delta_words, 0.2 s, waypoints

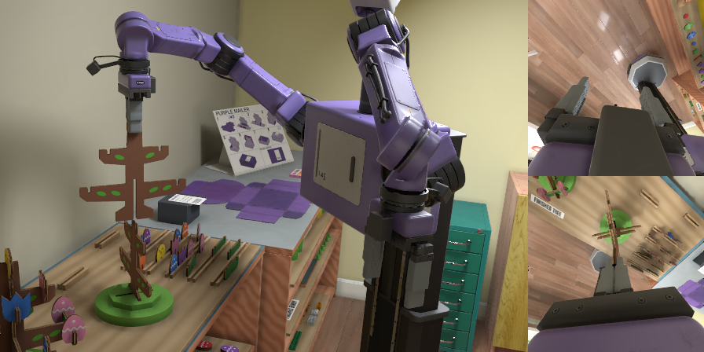R -277 313 1452, 0 100 0, -45 0 89, 5. L 218 411 897, 0 100 0, -44 0 90, 94. Base. Camera 1560, 2 27 96, 100 -6 0

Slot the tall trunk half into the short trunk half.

R right 1 down 9 away 1 close 5 L right 0 B500500500
